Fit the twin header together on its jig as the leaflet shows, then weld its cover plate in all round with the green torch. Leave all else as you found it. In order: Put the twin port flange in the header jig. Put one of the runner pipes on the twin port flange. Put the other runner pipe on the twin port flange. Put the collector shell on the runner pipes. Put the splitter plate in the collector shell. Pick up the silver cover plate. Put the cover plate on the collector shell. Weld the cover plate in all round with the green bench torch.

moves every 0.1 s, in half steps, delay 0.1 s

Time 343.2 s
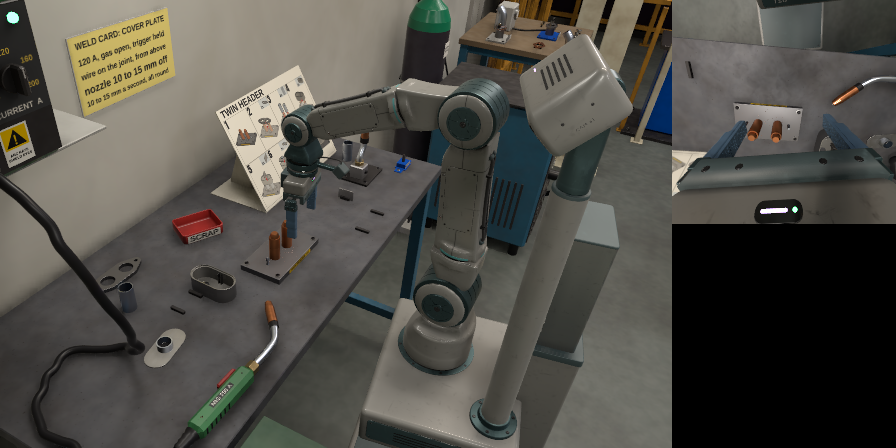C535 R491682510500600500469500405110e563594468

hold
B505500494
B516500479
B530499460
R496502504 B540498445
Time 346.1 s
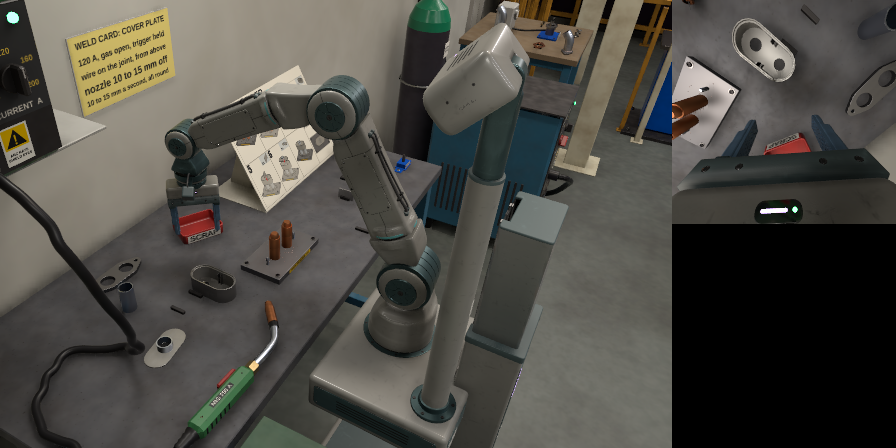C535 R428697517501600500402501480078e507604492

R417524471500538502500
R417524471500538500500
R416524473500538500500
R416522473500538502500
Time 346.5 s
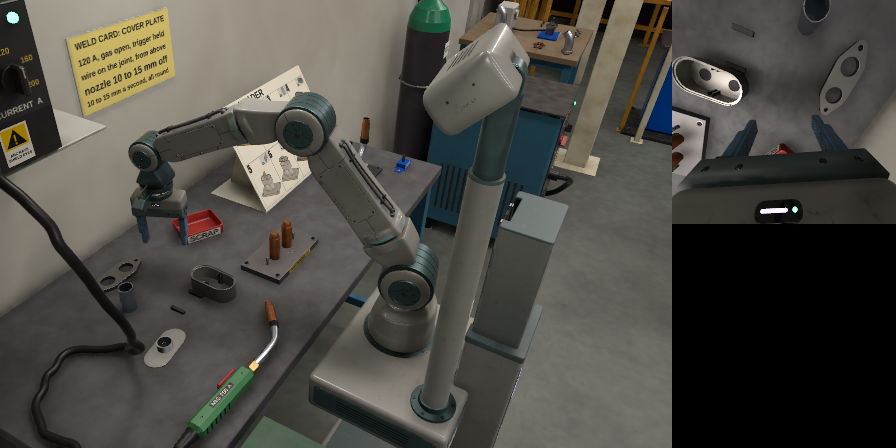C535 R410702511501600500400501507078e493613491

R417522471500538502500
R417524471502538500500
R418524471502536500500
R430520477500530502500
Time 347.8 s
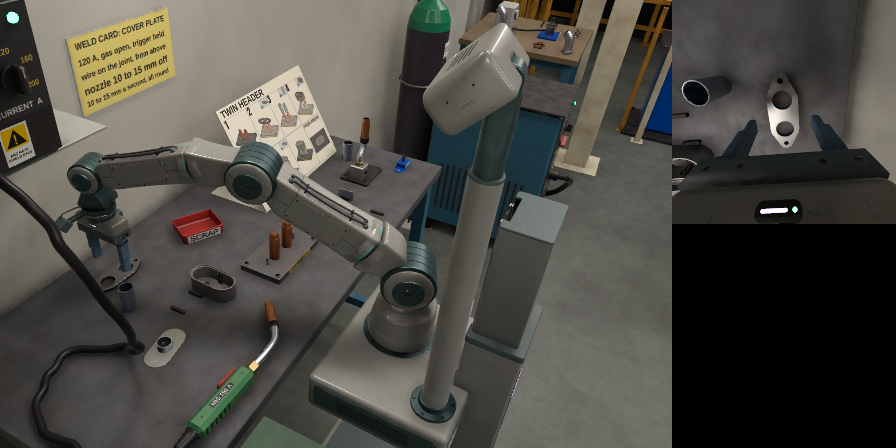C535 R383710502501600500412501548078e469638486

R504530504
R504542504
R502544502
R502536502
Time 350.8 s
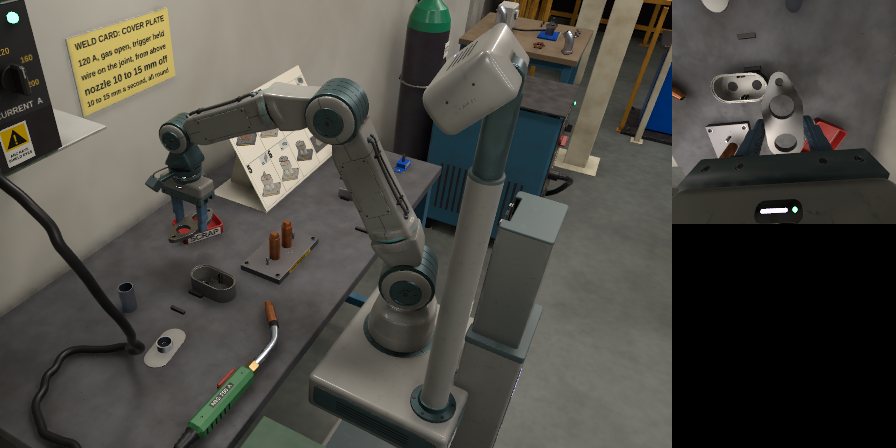C535 R431691515499600500412499547054e509603486

R606498529
R606498529
R606498529
R604498529
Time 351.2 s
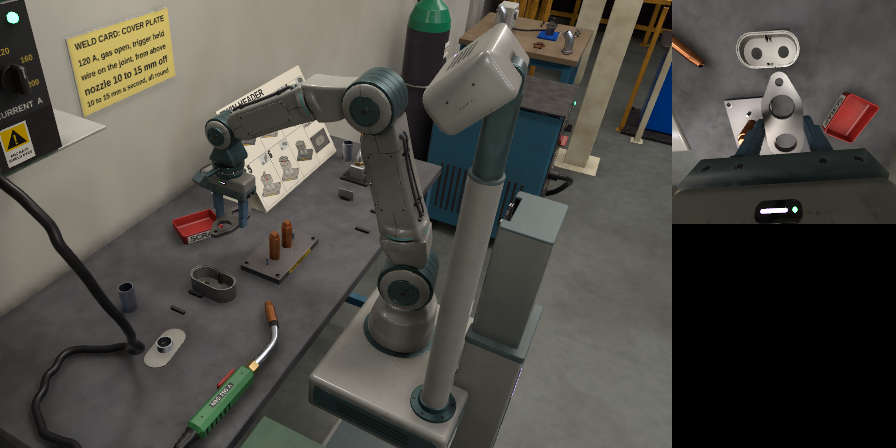C535 R453691521499600500411499546054e525597485

R600500528
R584510523
R563518517
R535524510498498498500
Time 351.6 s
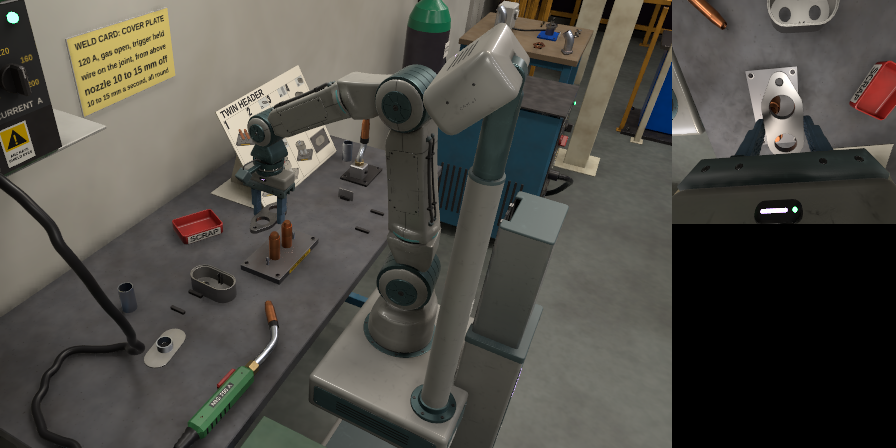C535 R473692527499600500411499546054e539594482

R512524505
R500518502500500500500
R498508500
hold
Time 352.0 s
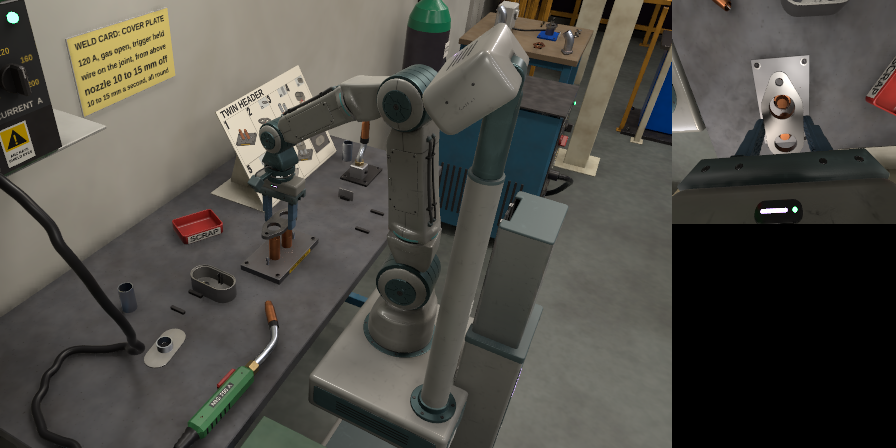C535 R477697528500600499411500545054e539594483

R500500500
hold
hold
hold
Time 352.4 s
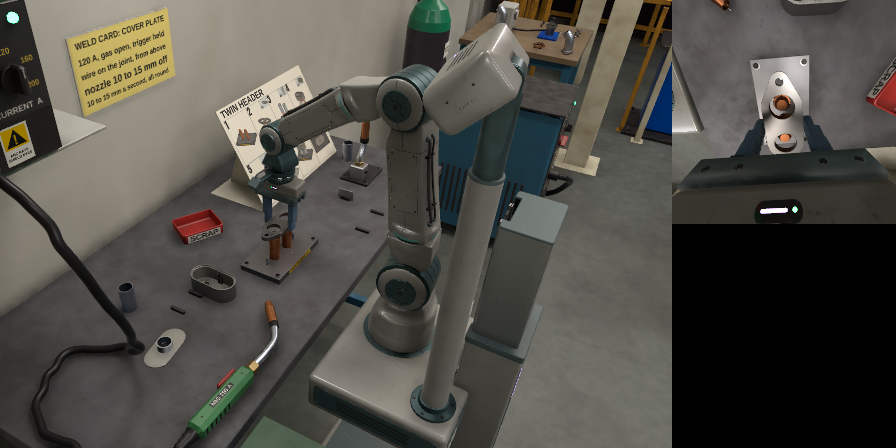C535 R477698528499600499411500546054e538594483

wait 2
R502506500
R502516500500502498500
R502526500
R500532500
R502540500
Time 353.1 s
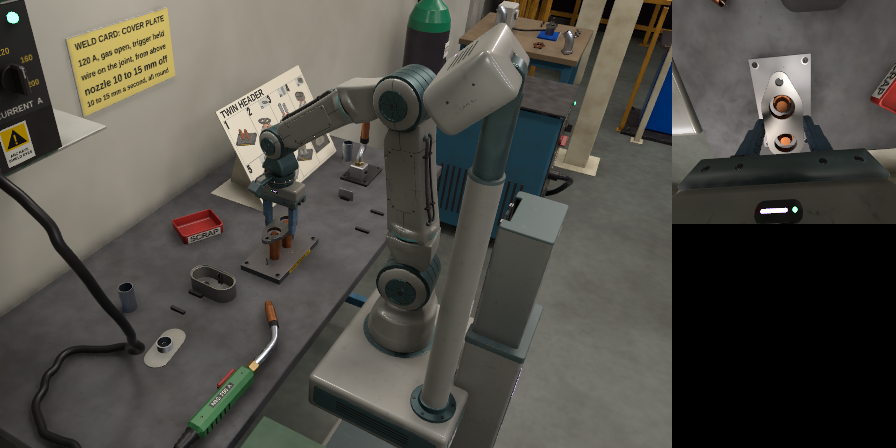C535 R477701528500600499411500546054e536595484

R502544500
R500542500
R500534500
R500524500
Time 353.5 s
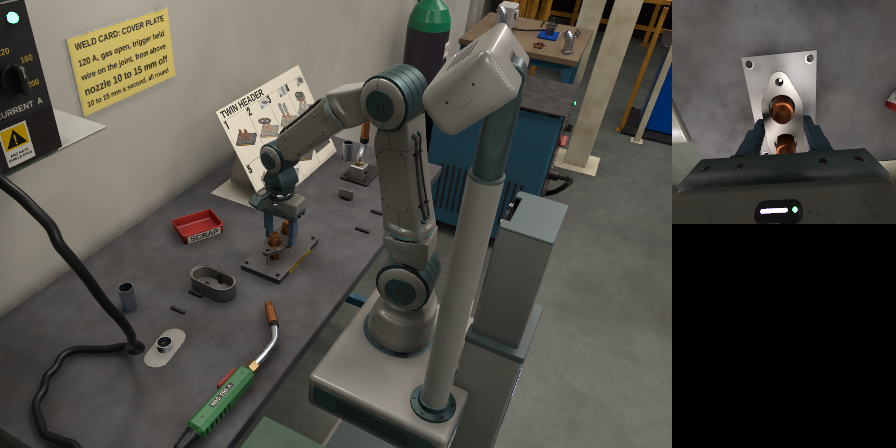C535 R478710528500600499411501546054e531596486

R500516500
R500514500
R500514500
R500514500
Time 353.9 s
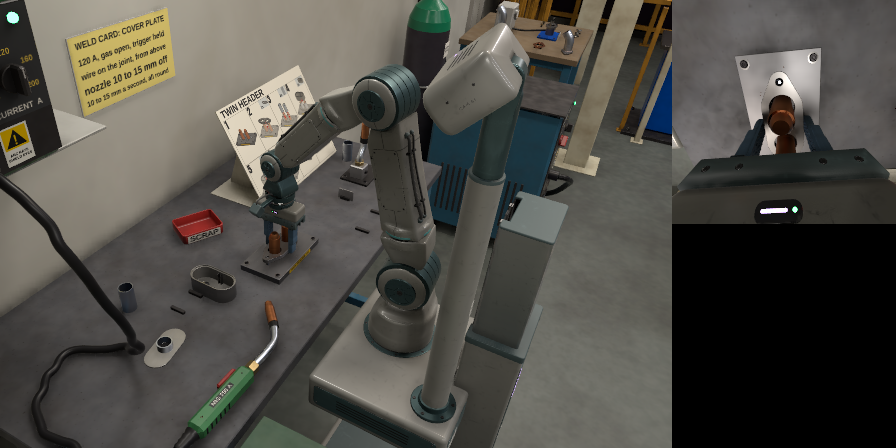C535 R478715528500600499411501546054e528597488

R500512500
R500506500
hold
hold
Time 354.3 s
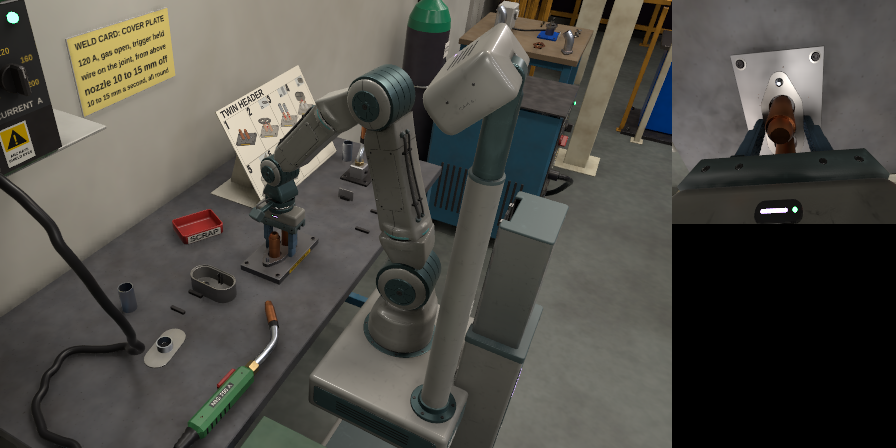C535 R478718528500600499411500546054e526597488

R500502500500500500512
hold
hold
hold
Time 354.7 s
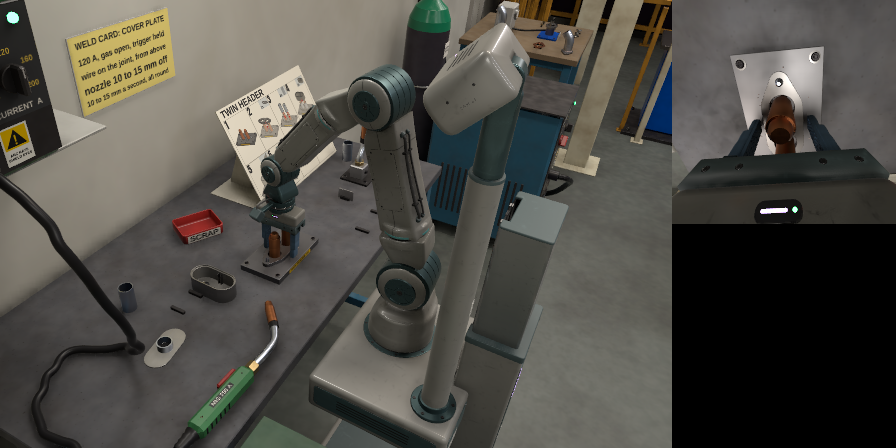C535 R477718528500600499411500546066e526597488

R502490500
R502468500
R500438500
R500412500
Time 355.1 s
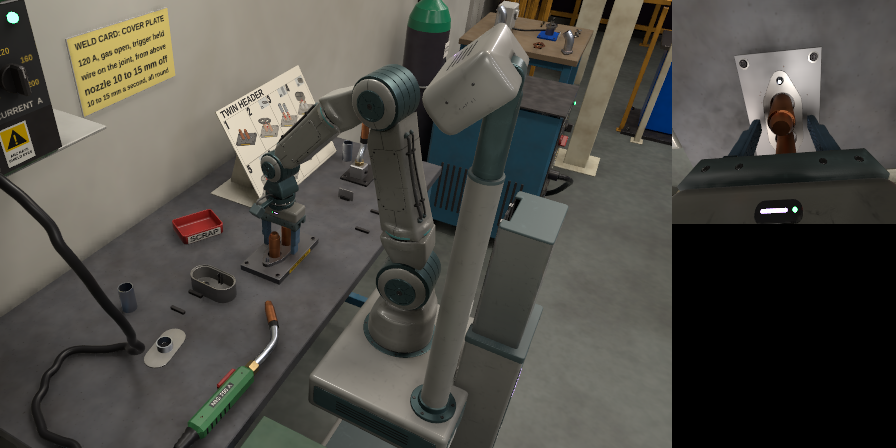C535 R478713528500600499411500546066e528597488

R483412488
R455432469
R426458454
R413478447
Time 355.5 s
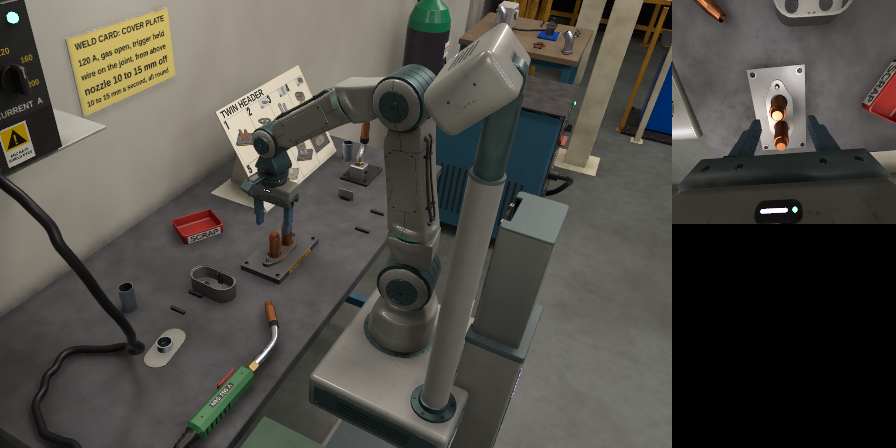C535 R472697524500600500411500546066e536595483

R409490442
R410500440
R408506440500500500490
R408508440
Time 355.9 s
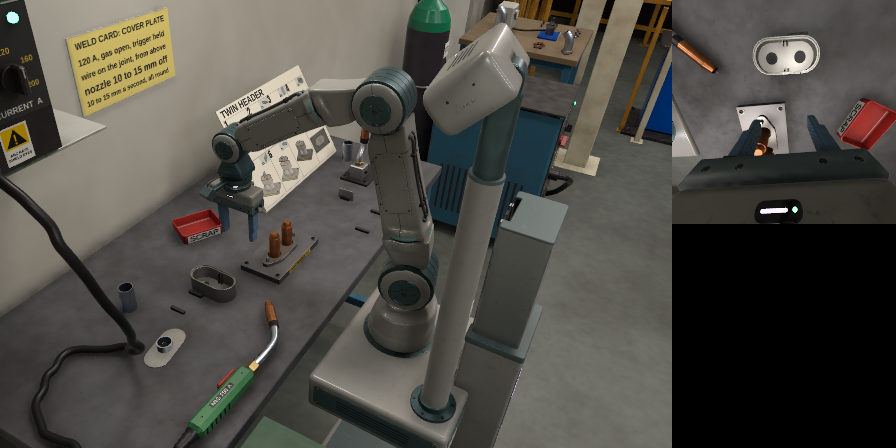C535 R453696512500600500411500546061e527596483

R408508440
R409508442
R409508442
R409508442
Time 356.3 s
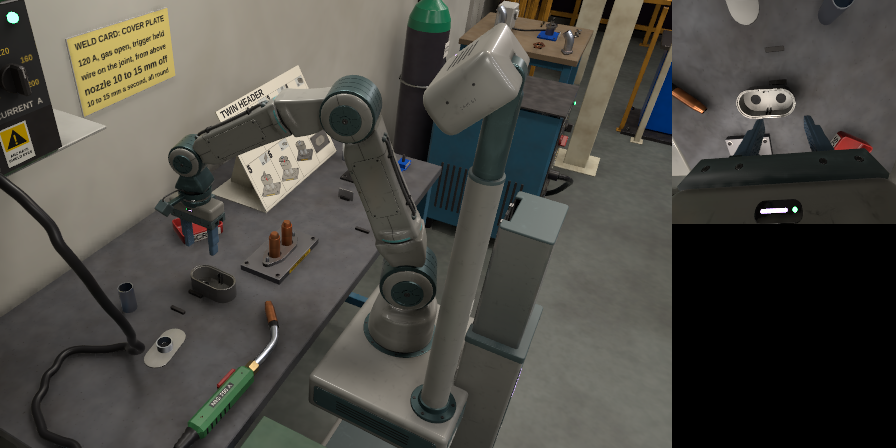C535 R433697500501600500411501546056e513601483

R408508440
R408508440
R409508442
R411508445
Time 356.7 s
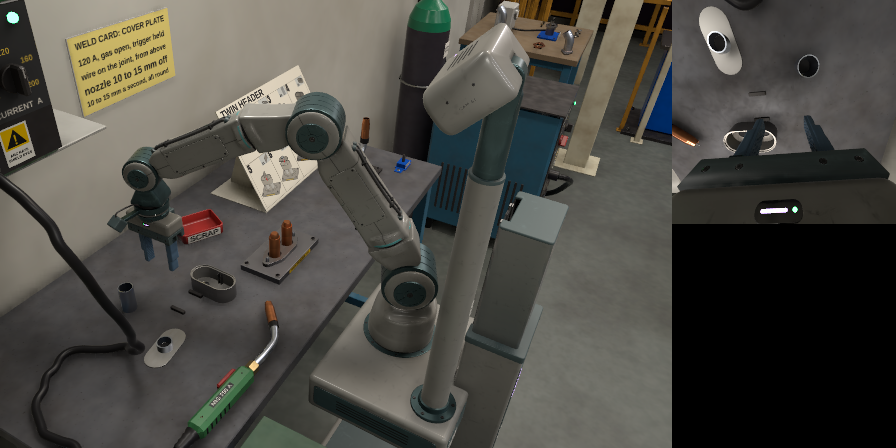C535 R414699488501600500411501546056e498608480

R423506450
R440506462
R464504478
R485504490
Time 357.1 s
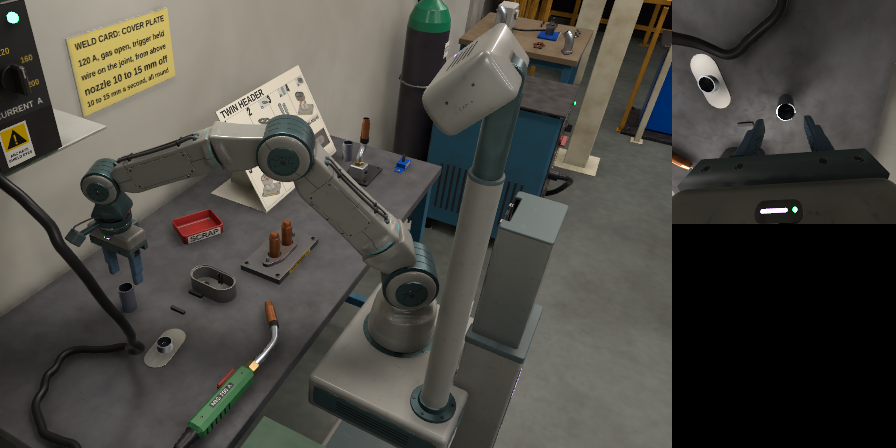C535 R399700478501600500411501546056e485618476

R498504498
hold
hold
hold
R500518502
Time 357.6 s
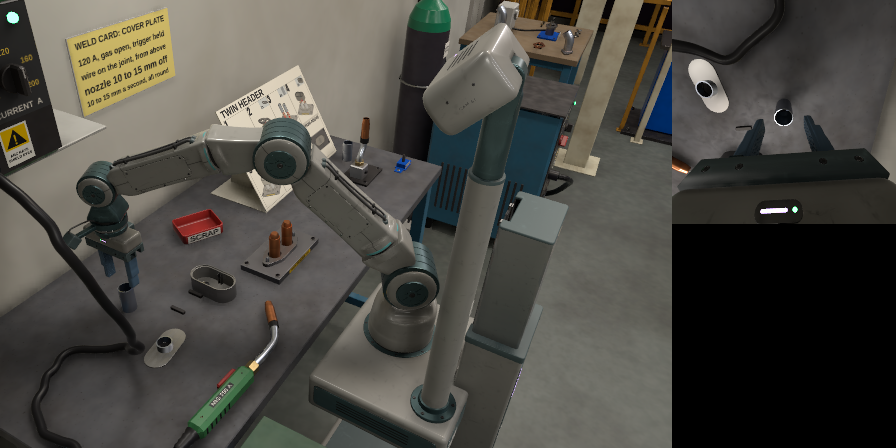C535 R398701478500600500411500546056e483619476

R500536502
R502548502
R502544500
R502536500
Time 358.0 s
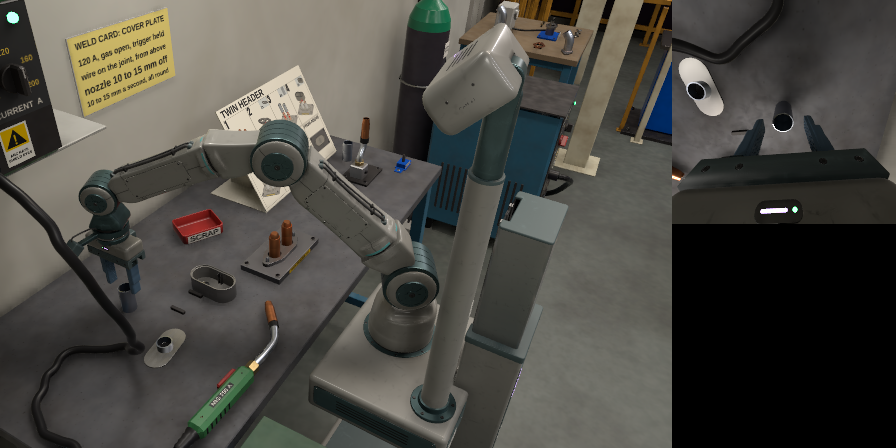C535 R398707478500600500411500546056e482621476

R500528500
R500514500
hold
hold
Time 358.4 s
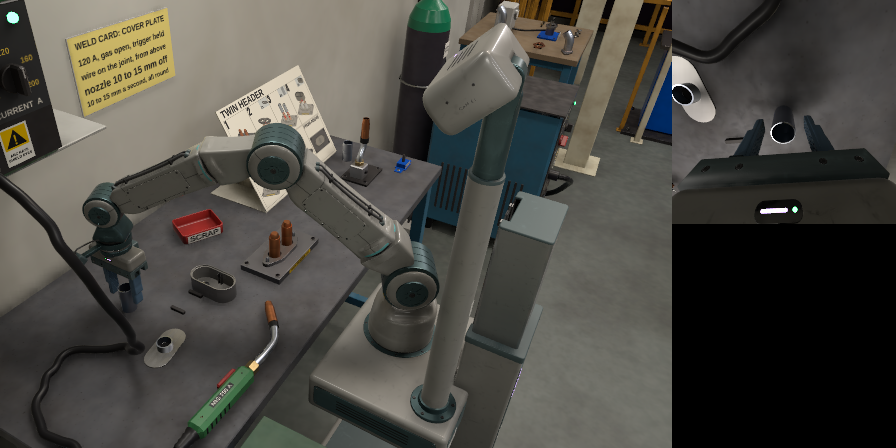C535 R398713478500600500411500546056e480622476

R500500500500500502464
hold
hold
hold
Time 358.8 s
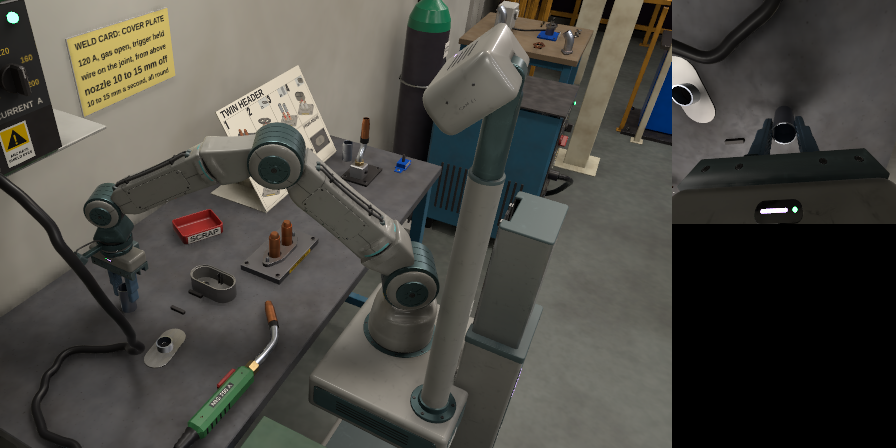C535 R399713478499600500411500546031e481622476

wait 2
R502480502
R506458505
R521432512
R540422522
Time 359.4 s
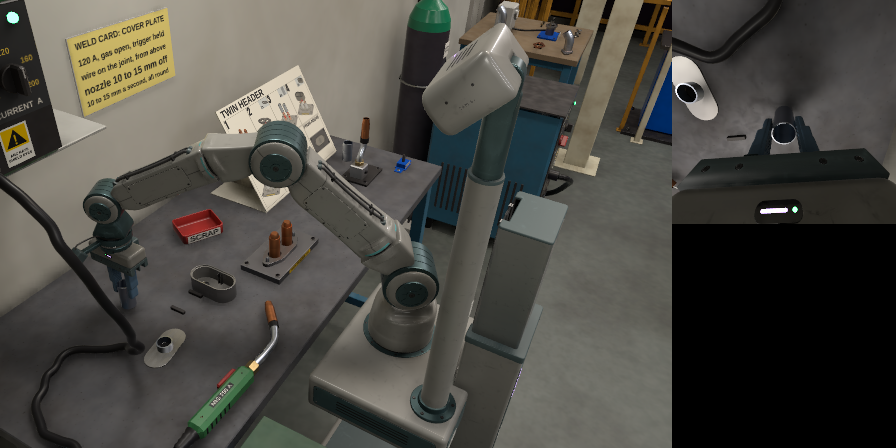C535 R399709478499600500411500546031e482620476

R561418534502500498500
R572424544
R581438549
R591452554
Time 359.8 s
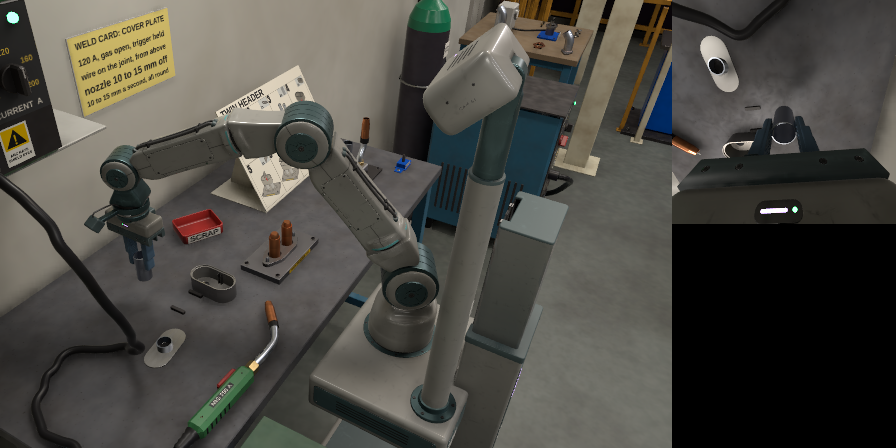C535 R410693485499600501411499546031e495610478

R597466556
R599476556
R599486558
R601492559
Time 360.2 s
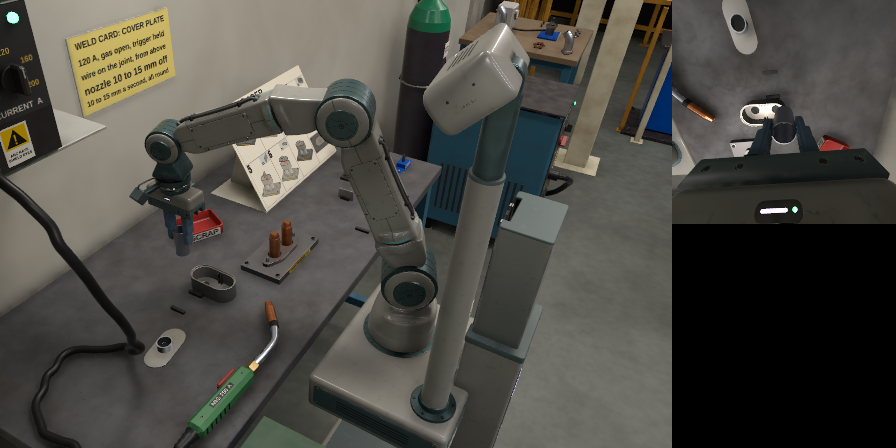C535 R429685496499600500411499546031e513601480

R601496559
R601498559
R601500559
R598500560
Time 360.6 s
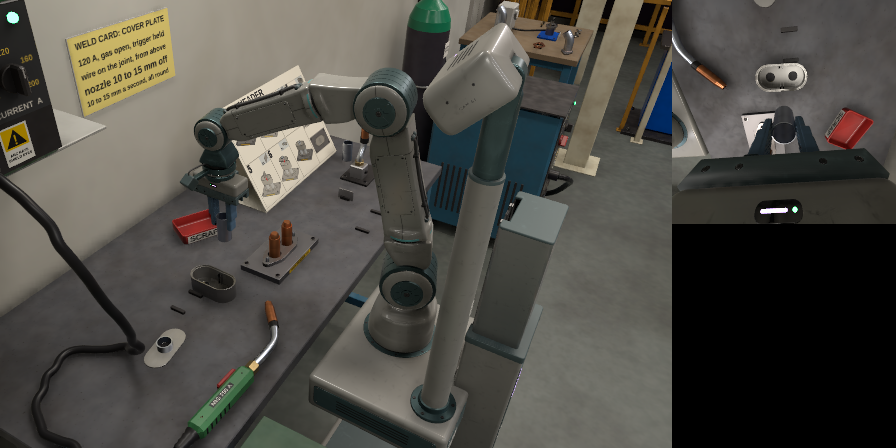C535 R451684508500600500411499546031e529596481

R595504558
R587510551
R561520534
R530524517
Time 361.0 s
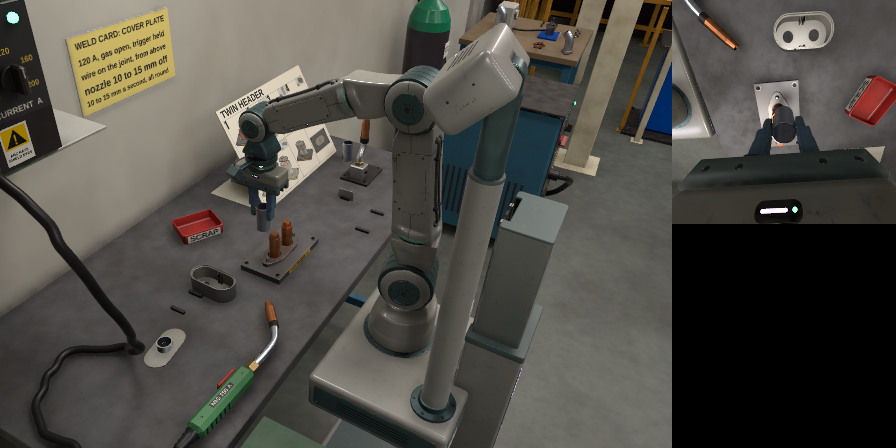C535 R470686520500600500411499546031e542594480

R509520507
R502510502
hold
R500500500
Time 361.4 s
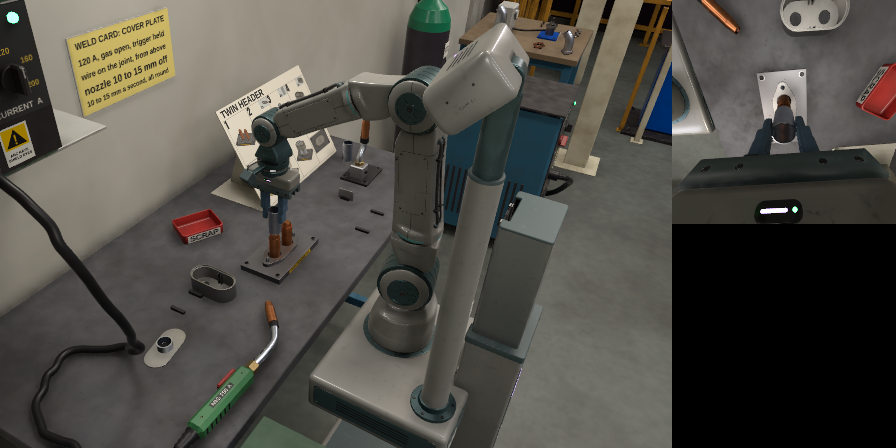C535 R474689522500600500411500546031e543594480

hold
R500500500
hold
hold
R500500500
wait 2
R500510500
R500520500498502500500
R500524500
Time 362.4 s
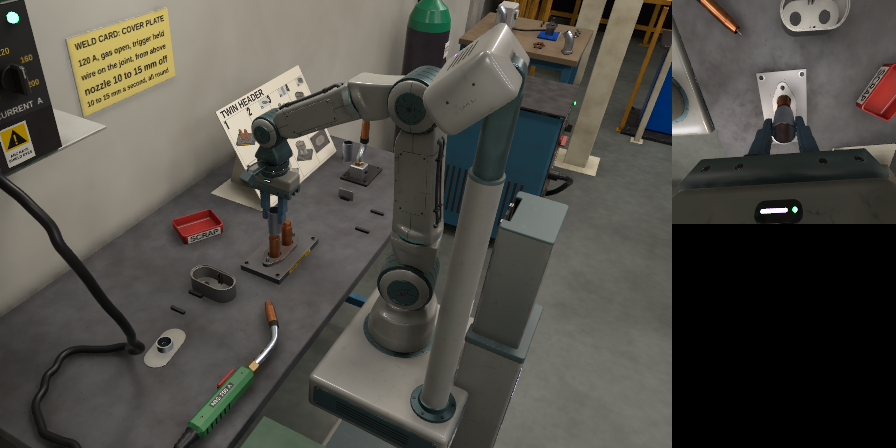C535 R474690522500600500411500546031e542594480

R500522500
R500526500
R500532500
R500540500
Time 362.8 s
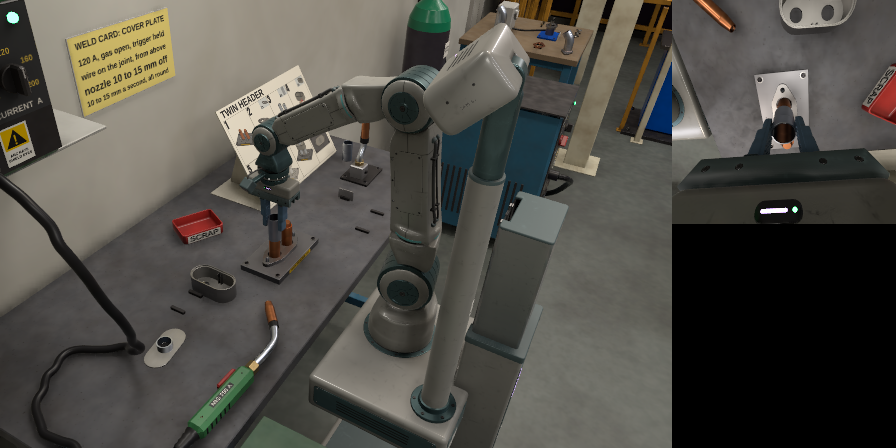C535 R474696522500600500412500547031e540594481

R500544500
R500540500
R500534500
R500524500
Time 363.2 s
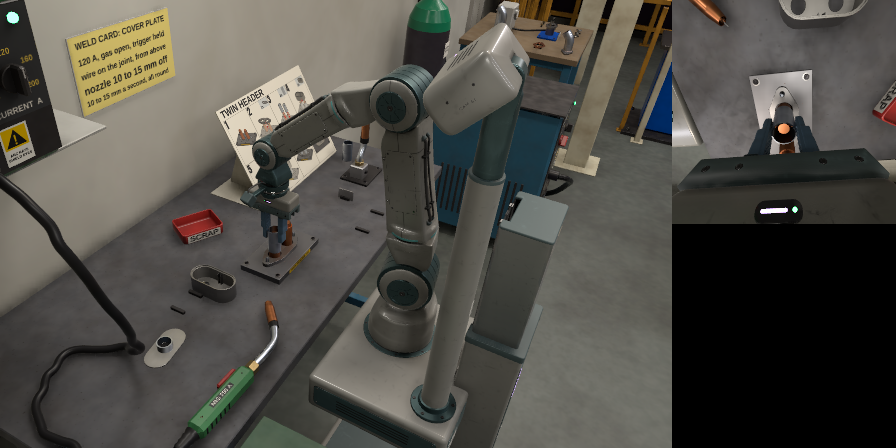C535 R474704522500600500412501547031e535595483

R500518500
R500516500
R500514500
hold
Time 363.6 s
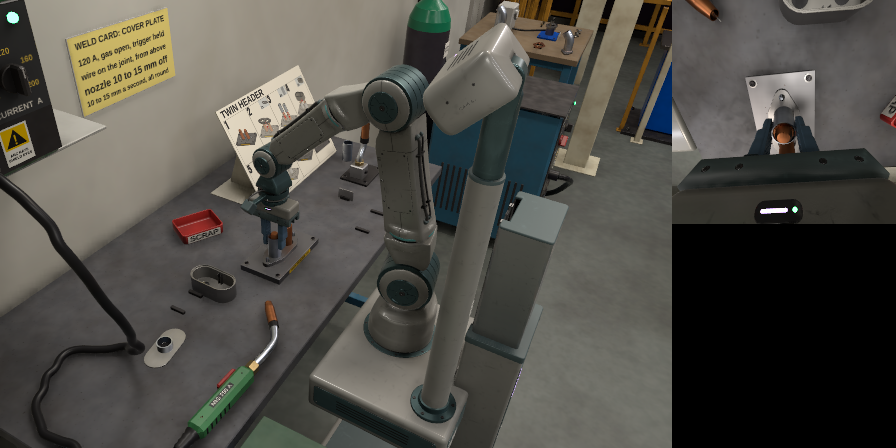C535 R474709522500600500412500547031e532595484

hold
R498500500
hold
hold
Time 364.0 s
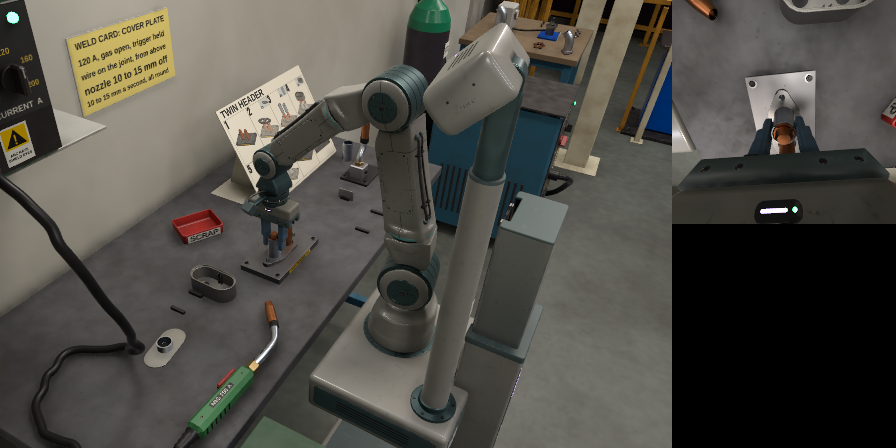C535 R474709522500600500412500547031e532595484

hold
R500500500500500500513
hold
hold
hold
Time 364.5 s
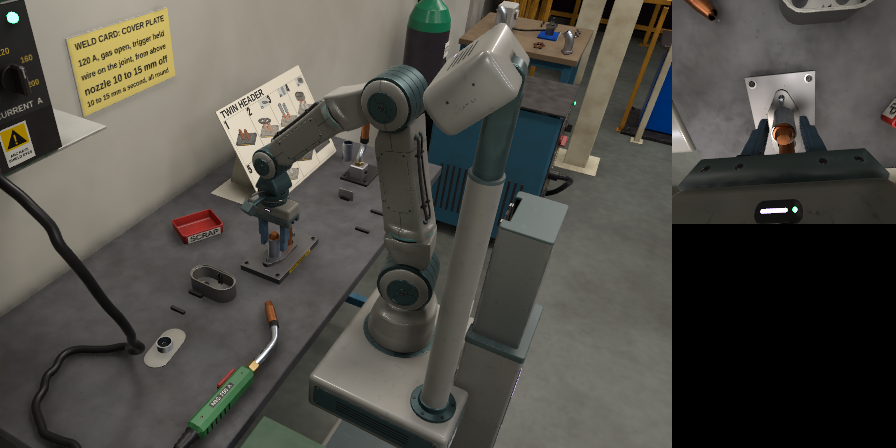C535 R474709522500600500412500547044e532595484

hold
R500492500
R500480500
R502460500
R502444500
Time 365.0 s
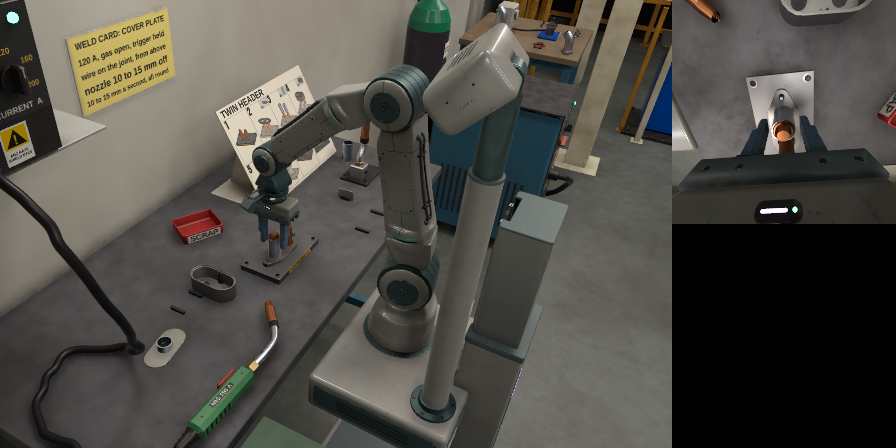C535 R474706522500600500412500547044e533595484

R500448500
R500460500
R500480500
R500492500
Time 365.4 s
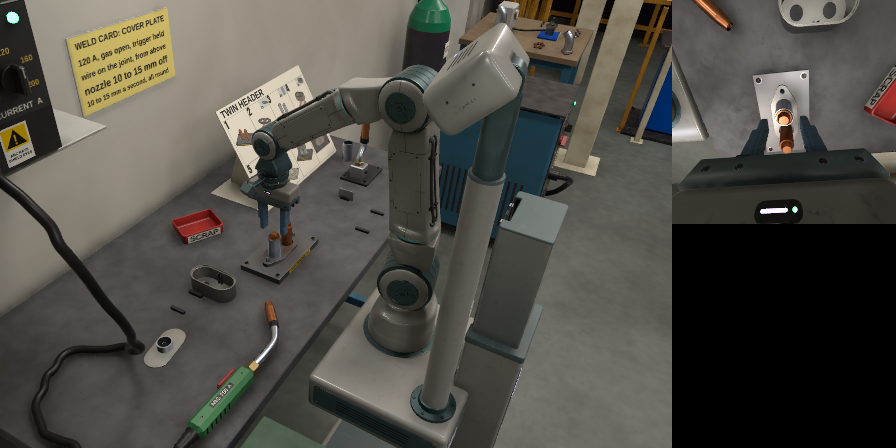C535 R474697522500600500412500547044e539594482

hold
hold
hold
R500494500
R500484500e498484500
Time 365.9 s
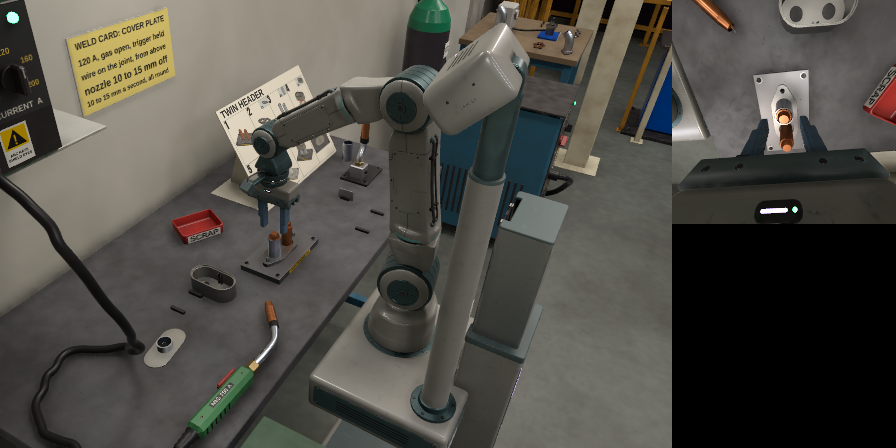C535 R474696522500600500412500547044e539594481

R500472500e498468502
R500460500e498458502
R502452502e502458500
R500446500e504456498
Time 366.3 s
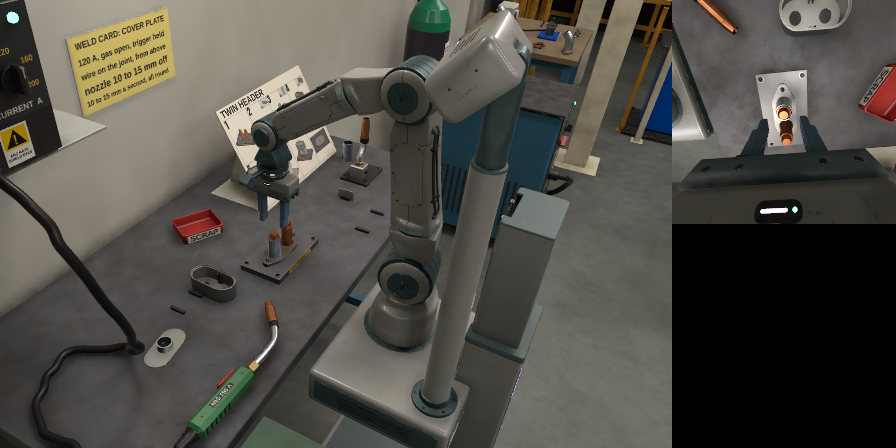C535 R474691522500600500412500547044e539589481

R500448500e502456498
R500454500e500456500
R500458500e500456500
R500458500e498456500
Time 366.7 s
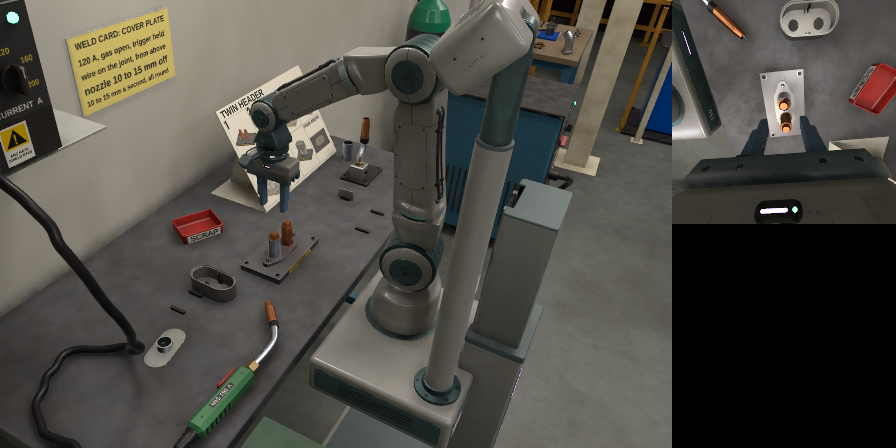C535 R474680522500600500412500547044e540580481

R500456500e498456500
R500456500e498456500
R502456500e500456500
R500456500e500456500
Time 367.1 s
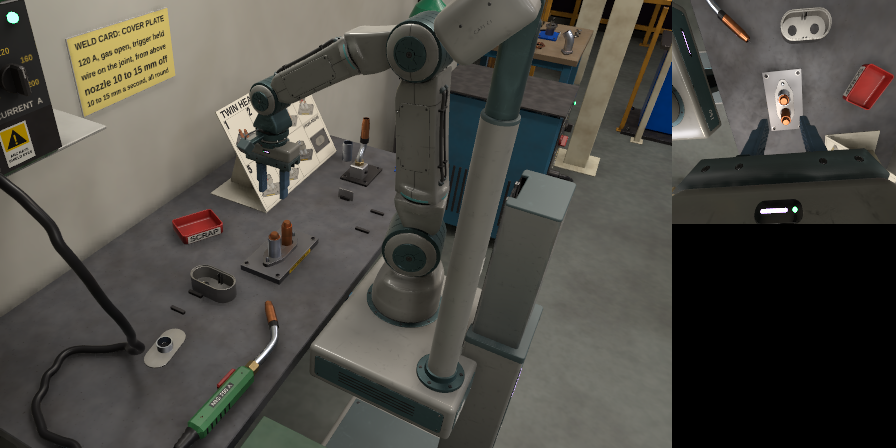C535 R474671522500600500412500547044e540570481

R500456500e500456500
R500458500e498456500
R500458500e498456502
R500464500e496456502
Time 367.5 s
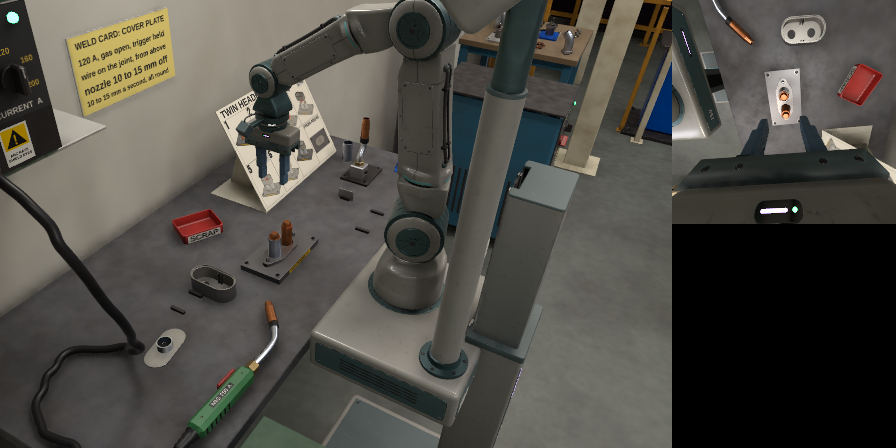C535 R474662522500600500412500547044e540561481

R500474500e494464503
R500488500e496480502
hold
hold
